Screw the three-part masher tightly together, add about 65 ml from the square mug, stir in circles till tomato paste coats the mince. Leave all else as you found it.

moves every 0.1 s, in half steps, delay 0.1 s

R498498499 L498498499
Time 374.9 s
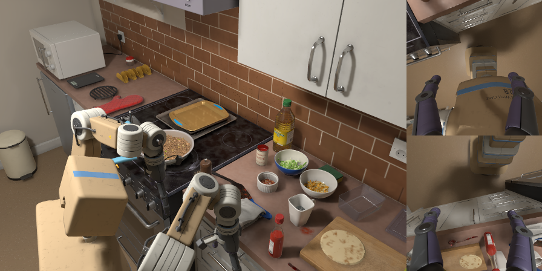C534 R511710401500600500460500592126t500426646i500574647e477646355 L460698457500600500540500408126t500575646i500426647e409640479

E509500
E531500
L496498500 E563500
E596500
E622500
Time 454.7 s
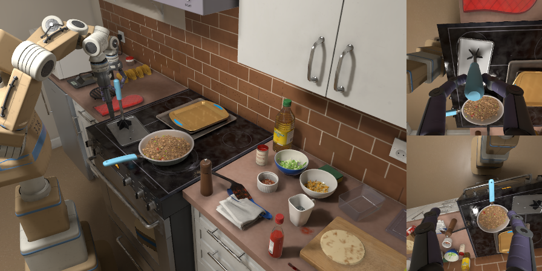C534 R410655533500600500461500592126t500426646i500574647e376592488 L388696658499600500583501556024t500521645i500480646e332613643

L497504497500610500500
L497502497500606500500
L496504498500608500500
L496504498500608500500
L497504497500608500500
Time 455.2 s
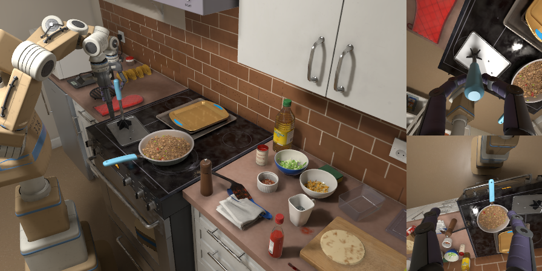C534 R410655533500600500461500592126t500426646i500574647e376592488 L388696658500600500591500459024t500521645i500480646e332613643

L497504497500610500500
L496504498500606500500
L496504498500608500500
L497504497500610500500
L497504497500602500500
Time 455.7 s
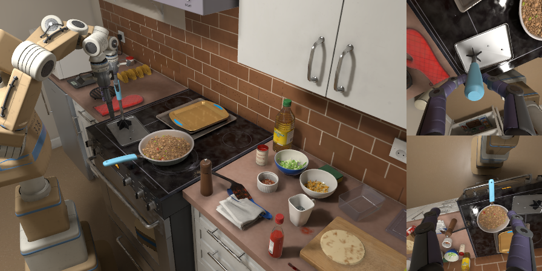C534 R410655533500600500461500592126t500426646i500574647e376592488 L388696658500600501513501401024t500521645i500480646e332613644

L496504498500564500500
hold
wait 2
L497498497
hold
hold
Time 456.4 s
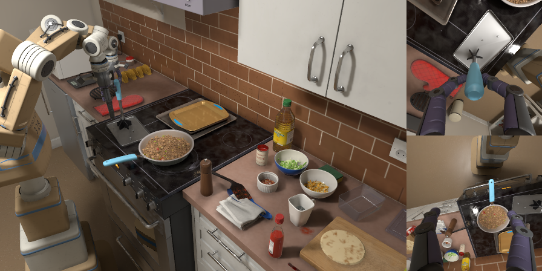C534 R410655533500600500461500592126t500426646i500574647e376592488 L388696658501600501475501403024t500521645i500480646e331613644

L496498498
L497496497
hold
L497498497
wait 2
L497502497t500494498i500509497
L496504495500498500500t500499500i500501500
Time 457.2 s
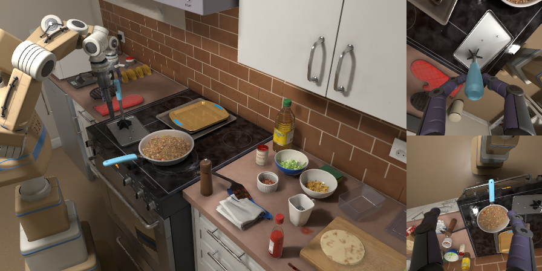C534 R410654533500600500461500592126t500426646i500574647e376592488 L388696658501600501475501403024t500521645i500480646e331613644

L495504497500488500500t500502500i500498500
L496502498500474500500t500505500i500496500
L499500498500452500500t500508500i500493500
L497496497500430500500i500493500e515522505
L497492497500408500500t500504501
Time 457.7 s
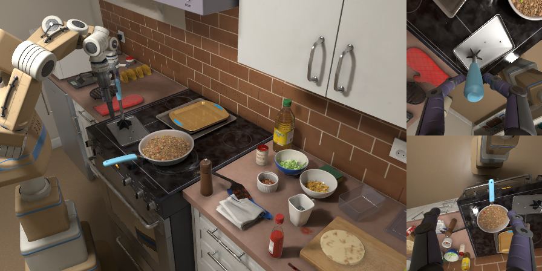C534 R410655533500600500461500592126t500426646i500574647e376592488 L388696658500600501503501400037t500528645i500474646e332614645

L497492497500392500500
L497494497500384500500
L497494497500388500500e513512497
L497494497500386500500e509504492
L496494495500384500500e509502492
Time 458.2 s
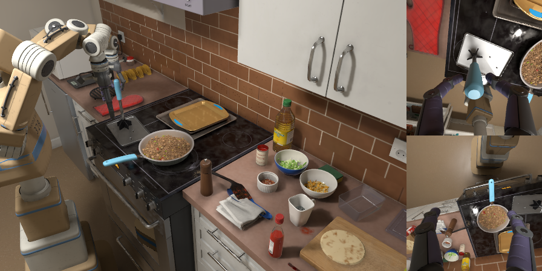C534 R410654533500600500461500592126t500426646i500574647e376592488 L388695658500600500587500451043t500530646i500470646e333618647

L495494497500386500500e508502493
L496496498500384500500e508504493
L497498497500384500500e509506495
L497498497500384500500e507504496
L497498497500384500500e505502496
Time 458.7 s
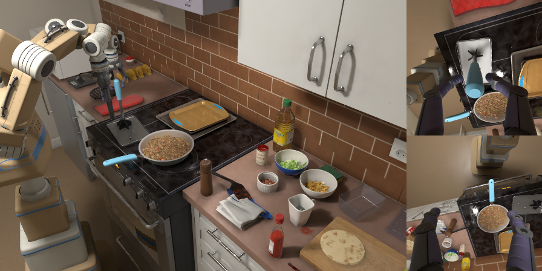C534 R410654533500600500461500592126t500426646i500574647e376592488 L388694658499600500584501555043t500530646i500470646e334618646

L497498497500384500500e505504496
L496498495500386500500e505504496
L496498498500384500500e506504498
L496498498500384500500e504504499
L497498497500386500500e503504497
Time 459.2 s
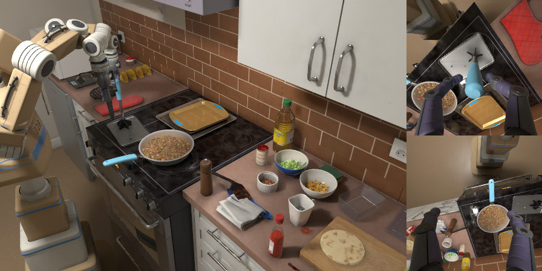C534 R410654533500600500461500592126t500426646i500574647e376592488 L388694658500600499490501599043t500530646i500470646e333618647

L497498497500384500500e505504496
L497496497500384500500
L497496497500386500500e503504497
L496498495500384500500e502498496
L496498495500384500500e502500496
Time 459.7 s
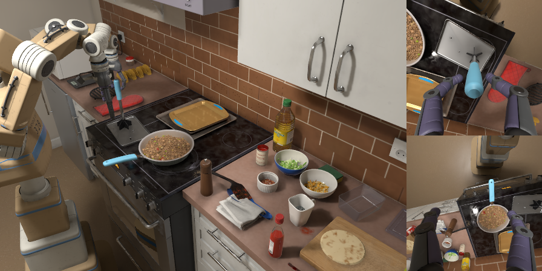C534 R410655533500600500461500592126t500426646i500574647e376592488 L388695658500600500407500536043t500530646i500470646e333618647

L496498498500386500500e503506497
L496498498500386500500e506506498
L497498497500382500500e505504496
L497498497502386499500
L497496497502394499500
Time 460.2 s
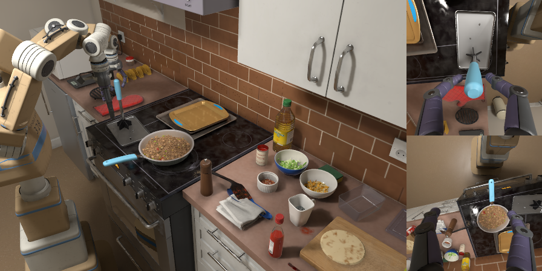C534 R410655533500600500461500592126t500426646i500574647e376592488 L387695658500600500425500434043t500530646i500470646e333618647

L497498497500434500500
L497498497500476500500
hold
hold
Lt500495500i500504501
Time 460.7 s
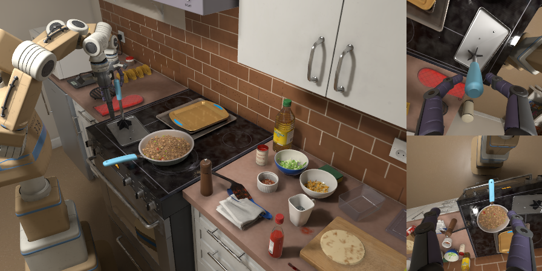C534 R410655533500600500461500592126t500426646i500574647e376592488 L388695658500600501458501409043t500530646i500470646e334620648

hold
Lt500495500i500504500
Lt500495500i500506500
Lt500495500i500506500
Lt500495500i500505500
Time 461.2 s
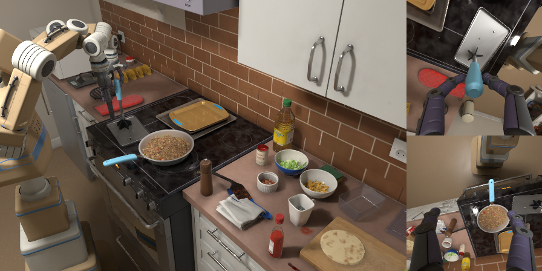C534 R410655533500600500461500592126t500426646i500574647e376592488 L388695658500600501458501409030t500523646i500476647e334620648

Lt500499500i500506500
Lt500495498i500507497
L497502497t500490496i500514494
L496504495t500485494i500519492
L496504495t500487495
L496504498
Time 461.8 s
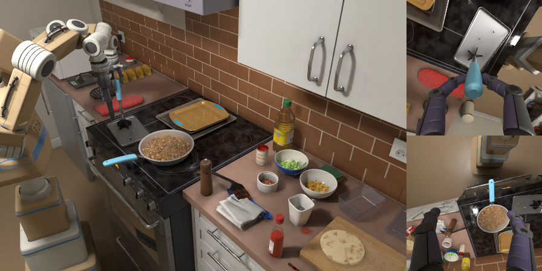C534 R410654533500600500461500592126t500426646i500574647e376592488 L387695658500600501458501409024t500520645i500479646e334621648

hold
hold
L497504497
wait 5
L496504498500502500500
L496504498500514500500
L496504498500530500500
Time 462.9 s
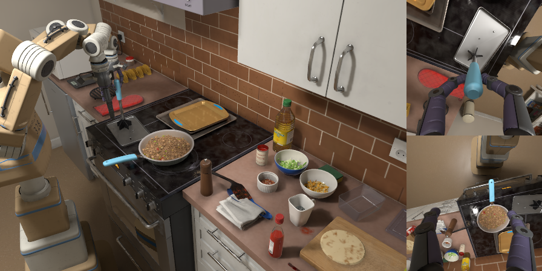C534 R410655533500600500461500592126t500426646i500574647e376592488 L387695658500600501456501410024t500520645i500479646e334621648

L496504498500550500500
L496504498498572501500
L496504498498590501500
L497502497500602500500
L497504497500608500500
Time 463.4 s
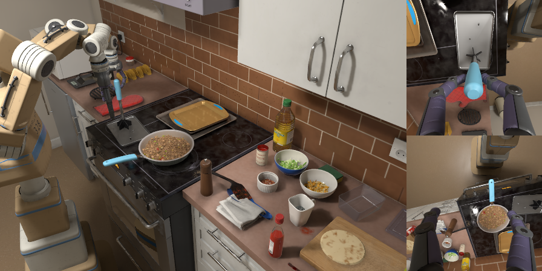C534 R410655533500600500461500592126t500426646i500574647e376592488 L387695658501600500411501454024t500520645i500479646e333619648

L496504498500606500500
L496502498500608500500
L497504497501608502500
L497502497501610502500
L496502495500608500500
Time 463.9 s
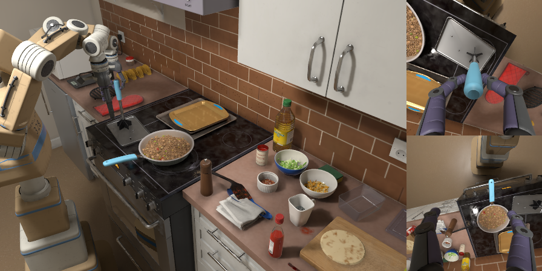C534 R410655533500600500461500592126t500426646i500574647e376592488 L388695658500600500414500550024t500520645i500479646e332616646

L495504497500608500500
L496504498500610500500
L496502498500610500500
L496502498500608500500
L496504498501606502500
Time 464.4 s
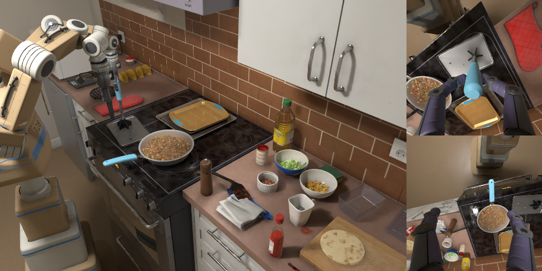C534 R410655533500600500461500592126t500426646i500574647e376592488 L388695658500600499497501600024t500520645i500479646e331613644

L496504498501608502500
L495502497500608500500
L495504497500610500500
L496504498501606502500
L496504498501606502500
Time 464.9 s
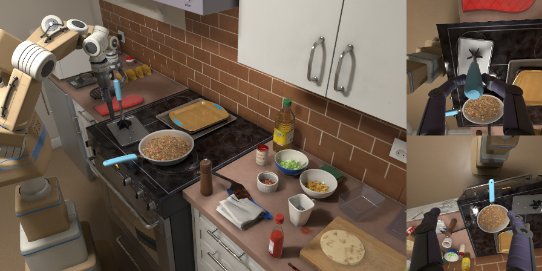C534 R410655533500600500461500592126t500426646i500574647e376592488 L388695658500600500584500555024t500520645i500480646e332613644

L496504498500608500500
L496504498500608500500
L494504500500606500500
L496502498501608502500
L496504498501608502500
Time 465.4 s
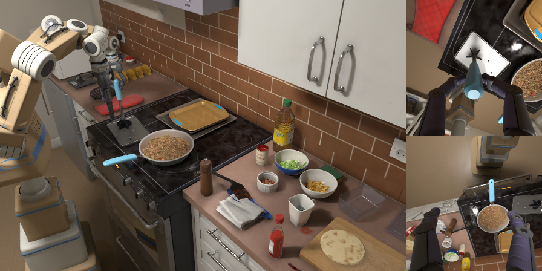C534 R410655533500600500461500592126t500426646i500574647e376592488 L388695658500600500591500458024t500520645i500480646e332613643

L496504498500610500500
L494504500498610501500
L494504500500608500500
L496502498500606500500
L496502498501600502500
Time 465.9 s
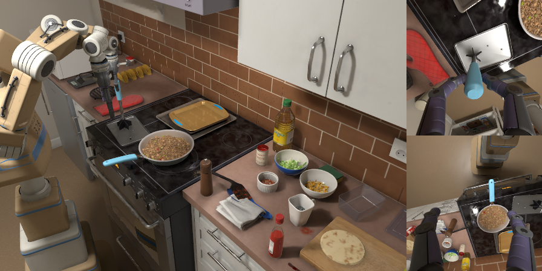C534 R410655533500600500461500592126t500426646i500574647e376592488 L387695658501600501513501401024t500520645i500479646e331612644

L496504498501564502500
L496504498500524500500
hold
hold
L499498498
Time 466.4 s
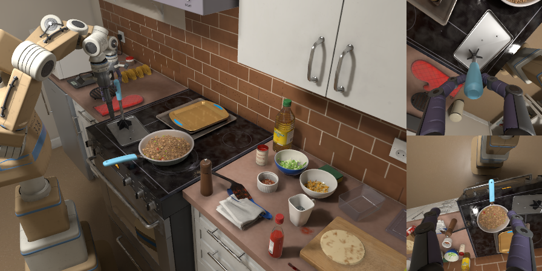C534 R410655533500600500461500592126t500426646i500574647e376592488 L387695658501600501474501403024t500520645i500479646e331612644

hold
hold
hold
L497498497
hold
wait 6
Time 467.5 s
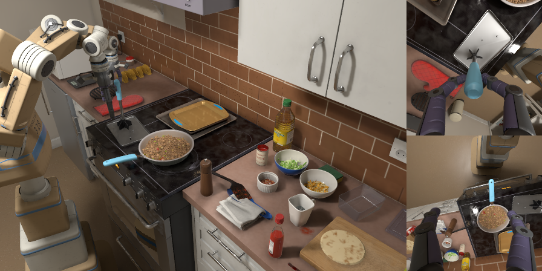C534 R410655533500600500461500592126t500426646i500574647e376592488 L388695658500600501474501403024t500520645i500479646e331612644

hold
L496500498t500492498i500511497
L496504498500496500500t500499500i500502500
L496504498500486500500t500502500i500498500
L496502498500474500500t500504500i500497500
L499500498500452500500t500508500i500493500
L497496497500430500500t500508500i500493500
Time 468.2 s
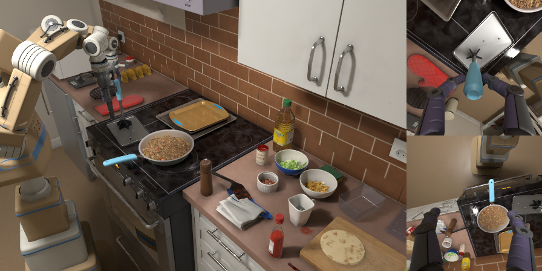C534 R410655533500600500461500592126t500426646i500574647e376592488 L387696658500600501489501401030t500523646i500476646e331613644

L497494497500408500500t500505500i500495500
L497492497500394500500
L497494497500386500500
L497494497500384500500
L496494498500384500500e511512498
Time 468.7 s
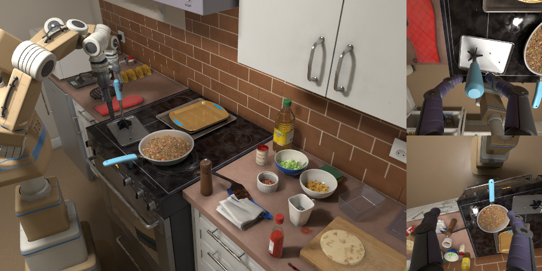C534 R410654533500600500461500592126t500426646i500574647e376592488 L388695658500600500575500433043t500530646i500471646e333617646

L496494498500386500500e508504493
L496496495500384500500e509502492
L496496495500384500500e508502493
L497498497500386500500e508502493
L497498497500386500500e509504495
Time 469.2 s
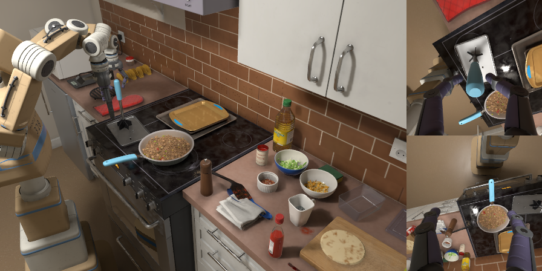C534 R410654533500600500461500592126t500426646i500574647e376592488 L387694658500600500594501535043t500530646i500470646e334618646

L497498497500384500500e507506496
L497498497500386500500e506506498
L496498498500384500500e506504498
L496498498500382500500e505502496
L496498495500382500500e505502496
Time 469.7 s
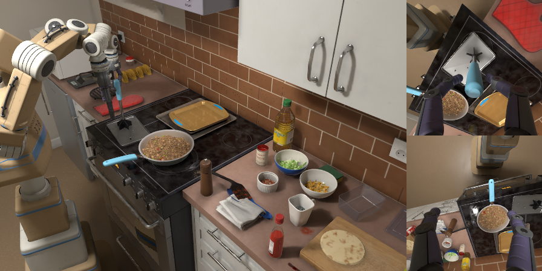C534 R410654533500600500461500592126t500426646i500574647e376592488 L388695658500600499511501599043t500530646i500470646e333618647

L496496495500386500500e506504498
L497496497500384500500e504504499
L496498498500386500500e504504499
L497498497500384500500e503504497
L497498497500384500500e505504496
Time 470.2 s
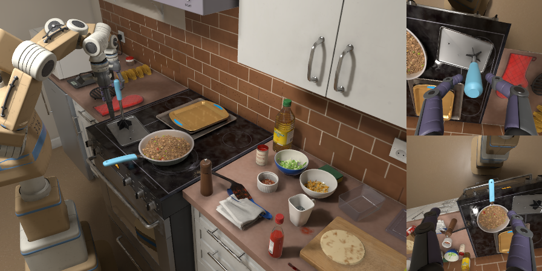C534 R410655533500600500461500592126t500426646i500574647e376592488 L387694658500600500417500555043t500530646i500470646e333618647

L497498497500386500500e505504496
L497498497500384500500e503502495
L497498497500386500500
L497496497500382500500e505506496
L497498497502384499500
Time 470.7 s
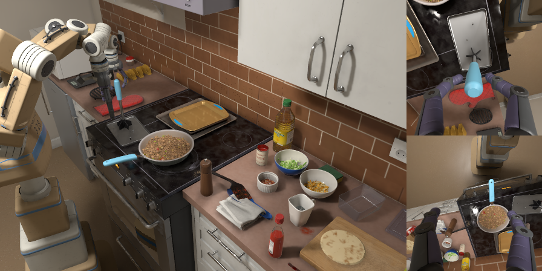C534 R410655533500600500461500592126t500426646i500574647e376592488 L388694658500600500412500452043t500530646i500470646e333618647

L495498497502392499500
L495498497500432500500
L497498497500478500500
hold
hold
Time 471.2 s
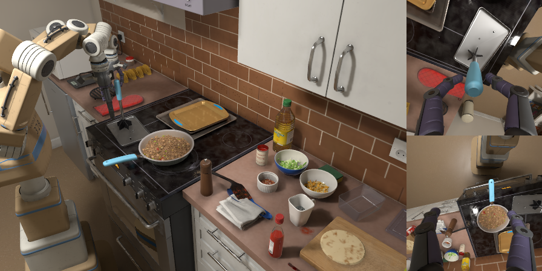C534 R410655533500600500461500592126t500426646i500574647e376592488 L388695658500600501458501409043t500530646i500470646e334620648

Lt500496500i500504500
hold
L499496498t500496500i500504500
Lt500496500i500504500
Lt500496500i500504500
Lt500496500i500504500
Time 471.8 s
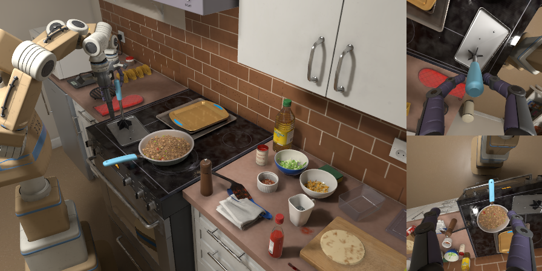C534 R410655533500600500461500592126t500426646i500574647e376592488 L388694658500600501458501409032t500524646i500476646e334620648

Lt500496500i500504500
Lt500496500i500504500
L497500497t500499500i500503500
L497502497t500494498i500510497
L496504498t500489496i500517494
L496504498t500488495i500518493
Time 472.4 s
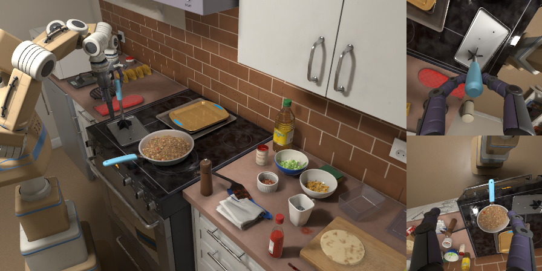C534 R410654533500600500461500592126t500426646i500574647e376592488 L388695658500600501458501409025t500521646i500479646e334621648

Lt500487495i500519493
hold
L497504497t500488496
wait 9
L496504498500502500500
L496504498500514500500
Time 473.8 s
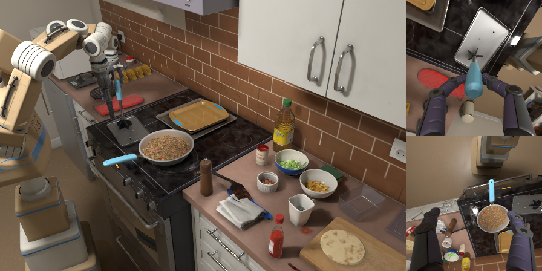C534 R410655533500600500461500592126t500426646i500574647e376592488 L388695658500600501458501409024t500520645i500480646e334621648

L496502498500530500500
L496504498500550500500
L496504498500570500500
L496502498500590500500
L496504498500604500500
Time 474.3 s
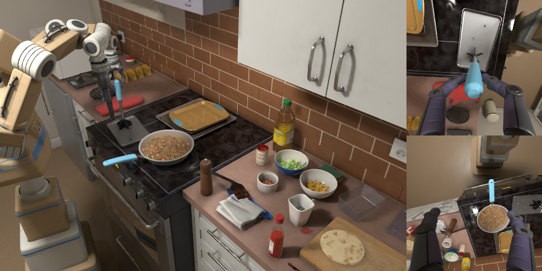C534 R410655533500600500461500592126t500426646i500574647e376592488 L388695658501600500422501437024t500520645i500480646e333620648

L496504498501606502500
L496504498501608502500
L497504497500608500500
L496502498500608500500
L496504498501608502500
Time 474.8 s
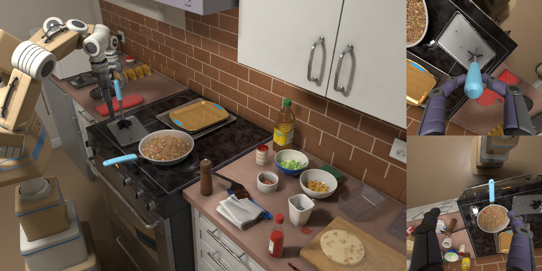C534 R410655533500600500461500592126t500426646i500574647e376592488 L388695658501600500405501531024t500520645i500480646e332616646

L497504497501610502500
L497504497500608500500
L496504498498606501500
L496502498501606502500
L496504498500608500500
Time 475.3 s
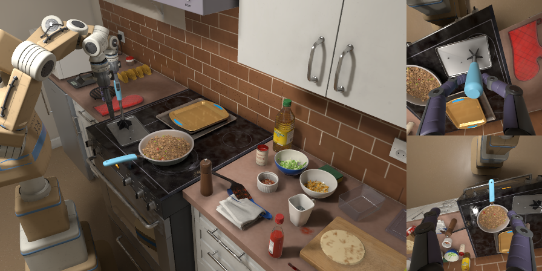C534 R410655533500600500461500592126t500426646i500574647e376592488 L388695658500600499477501597023t500520645i500480646e332613644

L496504498500608500500
L496504498500610500500
L496504498501610502500
L496504498501608502500
L496504498500606500500
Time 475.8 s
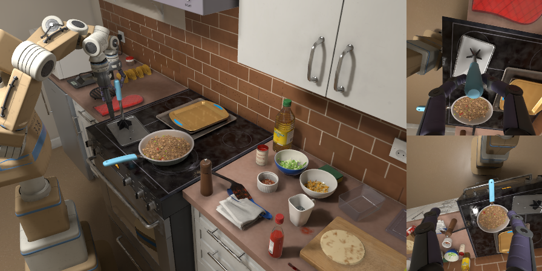C534 R410655533500600500461500592126t500426646i500574647e376592488 L388695658499600500570501571024t500520645i500480646e332613643

L496504498500610500500
L496504498500610500500
L496504498500606500500
L496504498500606500500
L496504498500606500500
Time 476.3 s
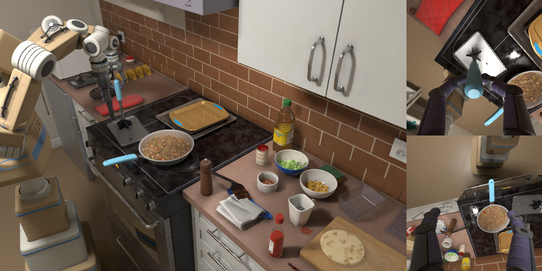C534 R410655533500600500461500592126t500426646i500574647e376592488 L388695658500600500597500478024t500520645i500480646e332613643

L496504498501608502500
L496504498501608502500
L496504498500608500500
L496504498500610500500
L496504498500606500500
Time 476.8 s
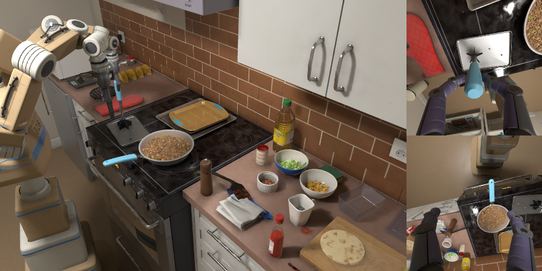C534 R410655533500600500461500592126t500426646i500574647e376592488 L388695658500600501533501405024t500520645i500480646e332613643

L496504498500602500500
L497504500500564500500
L497504500498524501500
L496504498
hold
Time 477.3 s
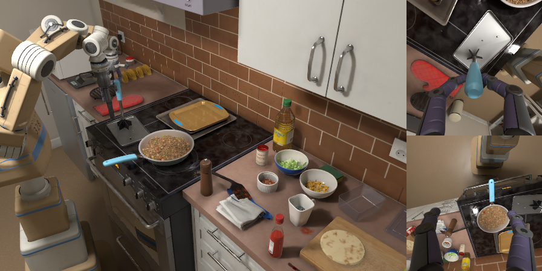C534 R410655533500600500461500592126t500426646i500574647e376592488 L388695658500600500475500403024t500520645i500480646e332613644

hold
R500504500
R508518503499496498500
R518538508499492496500
R527560516500488494500
R534578529503486495500
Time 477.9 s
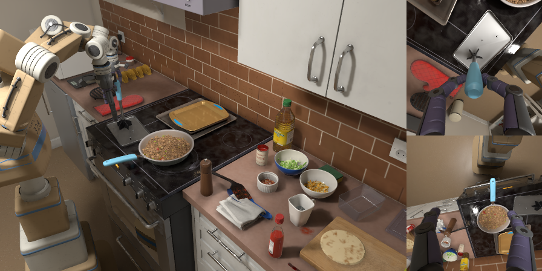C534 R412659534501600499458501591126t500426646i500574647e379594488 L388695658500600500475500403023t500520645i500480646e332613644

R533596543509484492500
R527606558518484490500
R516610579529488491500e576580492
R502606594542494493500e576596487
R487596604553502496500e569606479
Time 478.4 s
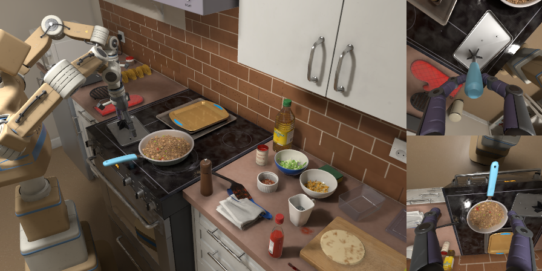C534 R421686549507599512446494584126t500426646i500574647e397609489 L388695658500600500475500403024t500520645i500480646e332613644

R477576608559514501500e560612474
R473550603566526506500e550618469
R476526591570536513500e539622463
R485504571572548519500e528626457
R501486544567554521500e516616454
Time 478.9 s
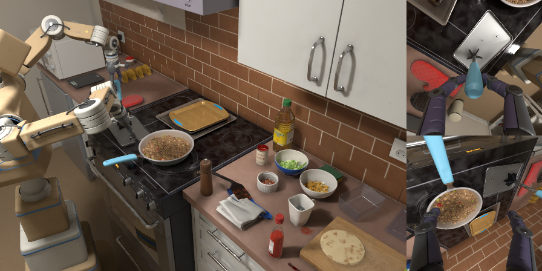C534 R416705578511579560462448576126t500426646i500574647e412639482 L388695658500600500475500403023t500520645i500480646e332613644

R516480518559558525500e504608454
R527480495552558526500e495600454
R534482478545558524500e488586460
R533488465538552522500e484570464
R529494464530544519500e487554467
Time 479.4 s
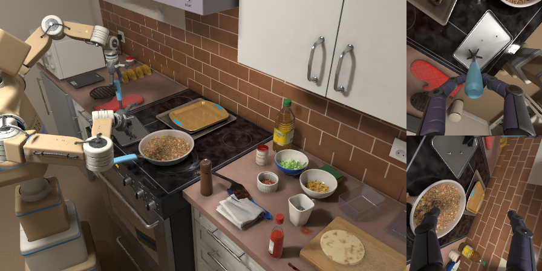C534 R422700582537547580512412546126t500426646i500574647e412666471 L388695658500600500475500403023t500520645i500480646e332613644

R523498466520534514500e487540476
R514496477511522509500e492526488
R505496488507510505500e493514495
hold
hold
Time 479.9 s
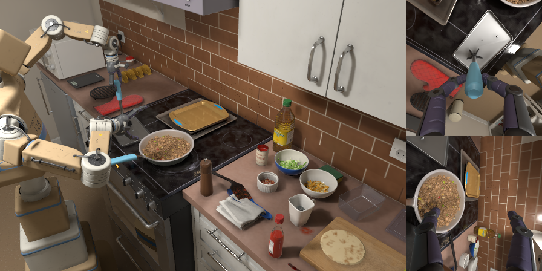C534 R428700575553539575533409524126t500426646i500574647e409675466 L388695658500600500475500403023t500520645i500480646e332613644

hold
R497498500
E498500
E481500
E452499
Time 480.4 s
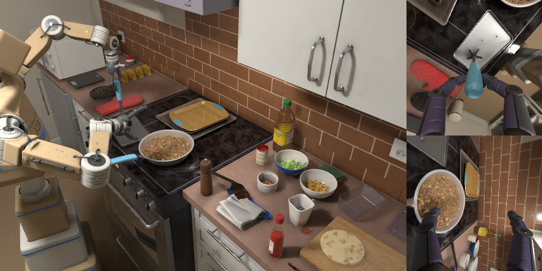C534 R428700575553539576533409524126t500426646i500574647e409675465 L388695658500600500475500403023t500520645i500480646e332613644

E422498
E405497
E408497
E432498
hold
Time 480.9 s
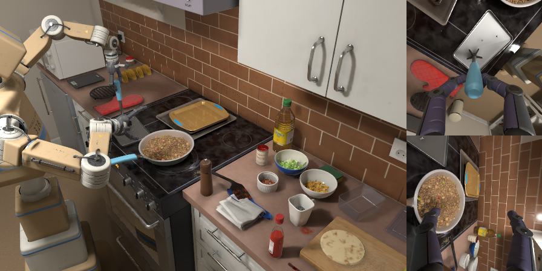C534 R428700575553539576533409524126t500426646i500574647e409675465 L388695658500600500475500403023t500520645i500480646e332613644

hold
hold
hold
hold
hold
Rt500501500i500499500 L496502499500498500500
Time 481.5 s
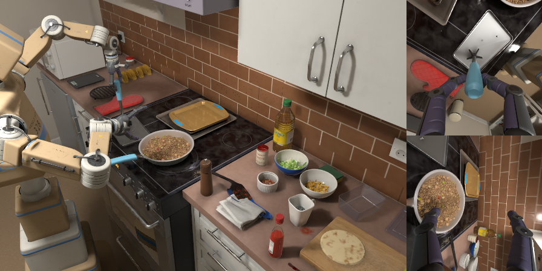C534 R428700575553539576533409524126t500426646i500574647e409675465 L388695658500600500475500403023t500520645i500480646e332613644

R489498500501502503500t500512500i500488500 L496492499500488500500
R480498502504502506500 L496480499500474500500
R475498504509502510500t500510499i500489499 L495468496500450500500
R473498503514502514500t500507499i500490499 L491462490501428498500
R468500501519502519500t500506500i500489500 L487456483501408498500
